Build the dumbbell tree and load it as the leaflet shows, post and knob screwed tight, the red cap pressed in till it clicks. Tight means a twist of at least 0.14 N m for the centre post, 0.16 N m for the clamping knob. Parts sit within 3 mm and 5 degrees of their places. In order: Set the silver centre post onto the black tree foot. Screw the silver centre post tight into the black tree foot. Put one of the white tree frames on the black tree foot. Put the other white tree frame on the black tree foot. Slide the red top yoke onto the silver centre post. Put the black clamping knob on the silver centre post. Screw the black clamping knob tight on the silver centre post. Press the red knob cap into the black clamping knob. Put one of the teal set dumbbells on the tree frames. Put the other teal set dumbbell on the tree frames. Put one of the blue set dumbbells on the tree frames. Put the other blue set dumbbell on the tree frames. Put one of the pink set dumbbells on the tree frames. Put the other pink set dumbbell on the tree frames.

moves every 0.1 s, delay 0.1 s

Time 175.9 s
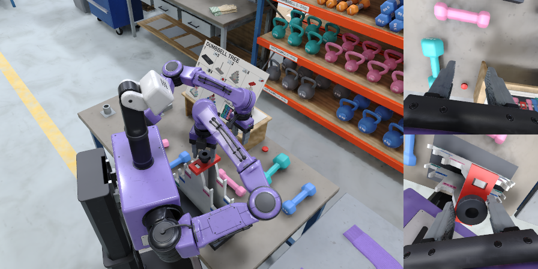C545 R499718440499600500597501478055e539694373 L538743487501600500438500579052e469689536

R500500500500435500500e500500500
R500500500500435500500e500500500
R500500500500435500500e501504501
R500500500500436500500
R500500499500453500500
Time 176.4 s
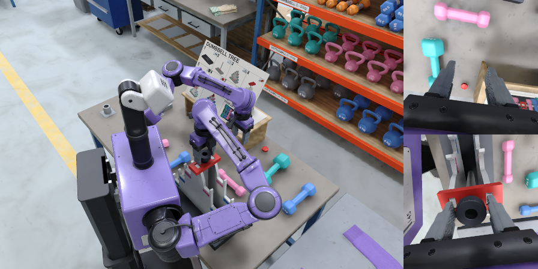C545 R499718440500600500570500572055e539693373 L538743487501600500438500579052e469689536

R500499500500475500500
hold
R500500500500499500479
hold
hold
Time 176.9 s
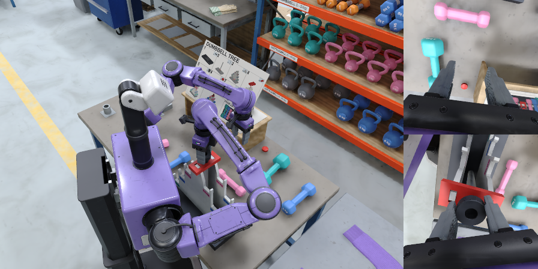C545 R499718440500600500543500590045e540697375 L538743487501600500438500579052e469689536

hold
R500500500500502500500
R500500500500519500500
R500500500500541500500
R500500500500558500500e497475485
R500501500500563500500
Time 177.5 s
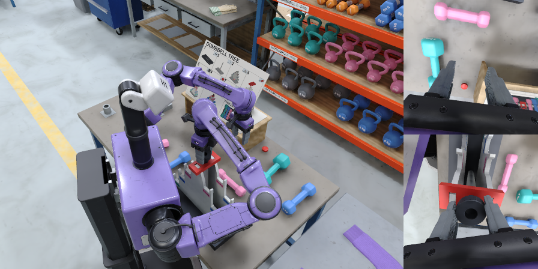C545 R499718440500600500562500579045e539694374 L538743487501600500438500579052e469689536

R500501500500564500500
R499501499500565500500e490467483
R499501499500565500500
R499501499500565500500
R499501499500565500500e483467485
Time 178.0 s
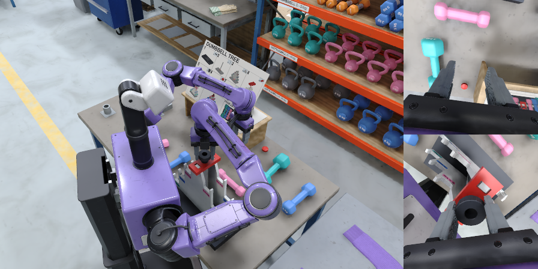C545 R499718440500600500599500489045e536680366 L538743487501600500438500579052e469689536

R498501499500565500500
R498501500500564500500
R498501500500564500500e476469489
R498501500500565500500
R498501500500565500500
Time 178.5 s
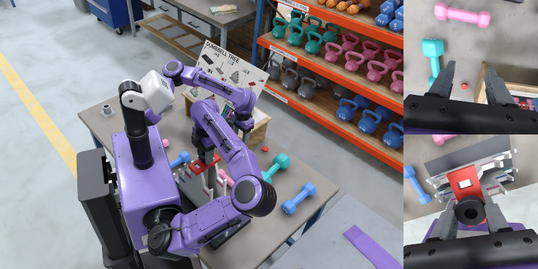C545 R499718440500600500542500409045e526664360 L538743487501600500438500579052e469689536

R498501500500565500500e469472493
R498501500500565500500
R498501501500565500500
R498501501500565500500e464477498
R498501501500565500500e474484500
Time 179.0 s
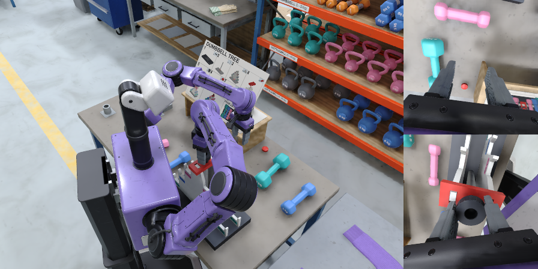C545 R499718439500600500444500417045e511652357 L538743487501600500438500579052e469689536

R498501502500565500500e489493501
R498501502500564500500e497498501
R499501502500564500500e499500501
R499501502500565500500e498499501
R499501502500565500500e501500501
